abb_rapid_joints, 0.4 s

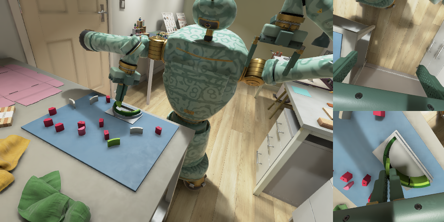R joints 110 64 -78 140 -141 128 152, 448 -266 846, 21 -13 -97, -81 53 -25, 6. L joints 151 53 -72 121 -104 154 -161, 344 226 1077, 0 0 -100, 0 100 0, 110. Torso joints 126. Base. Camera 977 78 1218, -81 -21 -55, -34 93 15
T_ROB_R: MoveAbsJ [110.3,63.7,-78.1,139.7,-140.8,127.7,151.9], vmax, fine, tool0;
T_ROB_R: g_MoveTo 6.2;
T_ROB_L: MoveAbsJ [150.9,53.1,-72.3,120.8,-103.9,153.9,-161.0], vmax, fine, tool0;
T_ROB_L: g_MoveTo 110.0;
Set_torso [125.5];
Set_base [0.0,0.0,0.0];

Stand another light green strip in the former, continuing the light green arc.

T_ROB_R: MoveAbsJ [109.6,63.5,-79.0,139.7,-141.9,127.5,151.8], vmax, fine, tool0;
T_ROB_R: g_MoveTo 3.7;
Set_base [0.0,0.1,0.0];
